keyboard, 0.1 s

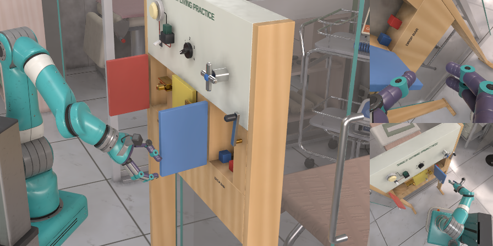R -73 707 1292, 76 62 19, -25 54 -80, 33, tips 0 -25 122, 10 23 123, -10 23 123. Camera 1766, 0 42 91, 100 0 0

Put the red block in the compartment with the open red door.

> d9 f2 k2 q3 l1 z3
